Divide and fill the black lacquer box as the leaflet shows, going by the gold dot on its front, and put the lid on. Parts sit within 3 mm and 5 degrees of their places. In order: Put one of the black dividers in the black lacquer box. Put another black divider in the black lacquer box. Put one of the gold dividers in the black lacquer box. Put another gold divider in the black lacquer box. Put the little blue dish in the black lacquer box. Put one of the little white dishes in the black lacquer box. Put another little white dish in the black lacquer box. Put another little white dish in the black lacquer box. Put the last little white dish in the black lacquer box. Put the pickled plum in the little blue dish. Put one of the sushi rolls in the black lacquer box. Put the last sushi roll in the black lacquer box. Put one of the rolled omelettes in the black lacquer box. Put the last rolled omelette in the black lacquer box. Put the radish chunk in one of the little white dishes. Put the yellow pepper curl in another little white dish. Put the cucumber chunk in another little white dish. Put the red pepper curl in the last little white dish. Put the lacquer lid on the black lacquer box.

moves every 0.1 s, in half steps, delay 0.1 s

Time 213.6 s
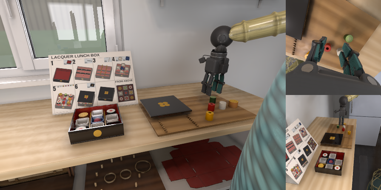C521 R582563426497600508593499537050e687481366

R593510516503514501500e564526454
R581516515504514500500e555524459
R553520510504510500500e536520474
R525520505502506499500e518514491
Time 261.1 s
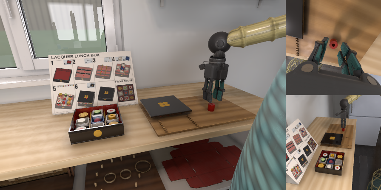C521 R578571419500600500597500525040e683483370

R500526500e501516506
R500512500
hold
R497498499500502500482
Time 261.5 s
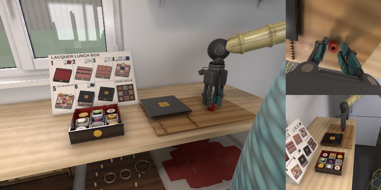C521 R578575419500600500597500525040e683485371

R497500499
hold
hold
hold
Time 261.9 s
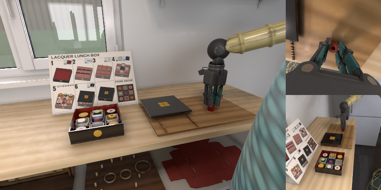C521 R578575419500600500597500524025e683485371

hold
R500478500
R500456500
R496436497e504478486
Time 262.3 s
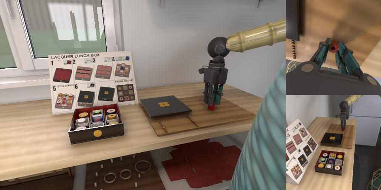C521 R578571419500600500597500524025e683483370

R489432497e499478489
R473448492
R453470484
R429486477e449478523
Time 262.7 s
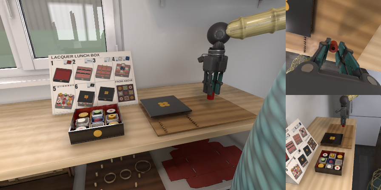C521 R572559417500600500597500524025e679477369

R411494470e435482531
R402498466e424478532
R402500466e421480531
R402498469e420482529
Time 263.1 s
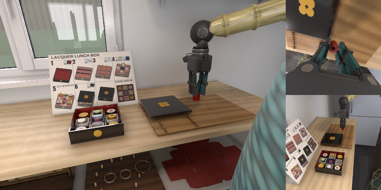C521 R554559411501600500597499524025e667474375

R403498468e418486526
R403500468e417486522
R402498466501498502500e413486520
R402498466e412488518
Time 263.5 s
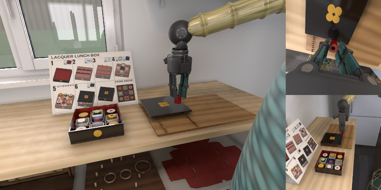C521 R530558403501600500597499525025e643469382

R402498466e413492515
R403498468e411492512
R402498469e409494508
R401498467e407496505
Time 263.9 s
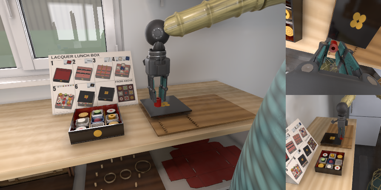C521 R508558396501600500597499525025e622467384

R402500466e408498502
R403498468e409500499
R403498468e410502496
R402500466e409504492
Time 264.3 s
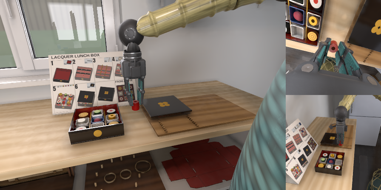C521 R488558390501600500597499525025e606467385

R403502468e410508489
R406502469e411510487
R408504468e413512486
R422508474e427514487
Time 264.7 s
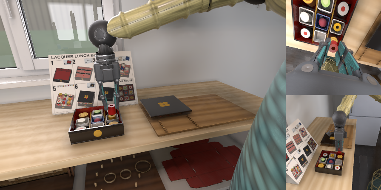C521 R464558381501600500597499525025e580469381

R442514481e444514489
R467516488e468512495
R486514494
R496506500
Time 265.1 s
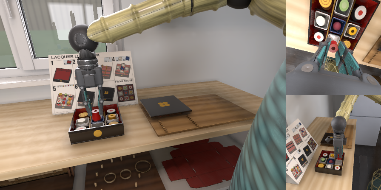C521 R456561379501600500597500525025e572471380

hold
R500500500
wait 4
R502500499
hold
hold
hold
